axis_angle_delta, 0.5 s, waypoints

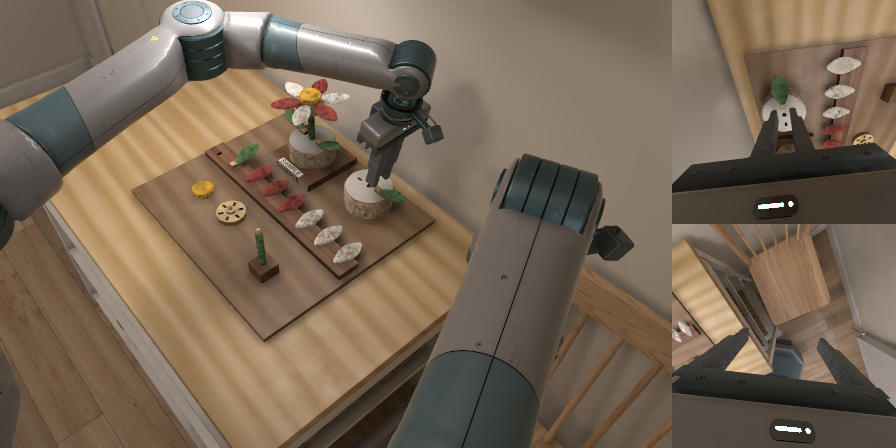R 681 30 277, 0 0 -100, 0 -100 0, 128. L 642 536 103, -12 15 -98, -79 -62 0, 22. Base. Camera 495 -268 862, 6 67 -74, 100 -8 0

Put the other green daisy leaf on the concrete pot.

right position: 0.0 0.0 0.0; rotation: 0.68 -0.73 -0.04 0.1
left position: -6.9 3.2 9.1; rotation: -0.10 -0.04 -0.99 20.9; gripper: 2.7
base: 0.0 0.0 0.0
